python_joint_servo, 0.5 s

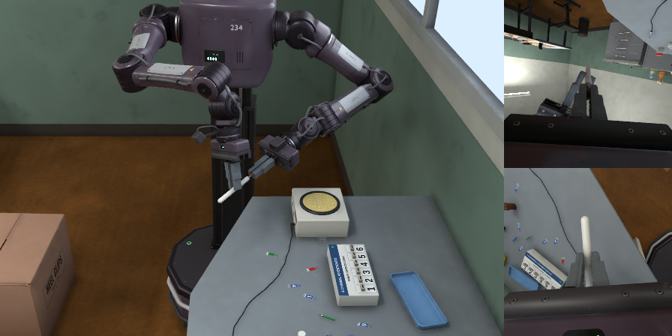R joints 81 4 -74 70 -84 -25 16, 576 75 216, 30 16 -94, -67 -66 -33, 10. L joints -1 58 -24 122 -10 -8 54, 524 123 225, 74 -63 -24, 63 77 -7, 4. Torso joints 754. Base. Camera 1860 205 1056, -85 -6 -52, -8 100 2
right.servo_j([1.418, 0.073, -1.294, 1.213, -1.462, -0.442, 0.277])
right.gripper.move(0.010)
left.servo_j([-0.017, 1.009, -0.420, 2.135, -0.178, -0.132, 0.948])
left.gripper.move(0.004)
torso.move(0.754)
base.move(0.000, 0.000, 0.000)

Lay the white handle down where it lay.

right.servo_j([1.416, 0.074, -1.293, 1.212, -1.461, -0.442, 0.277])
right.gripper.move(0.000)
left.servo_j([-0.111, 0.864, -0.245, 2.136, -0.340, -0.152, 1.967])
left.gripper.move(0.000)
torso.move(0.755)
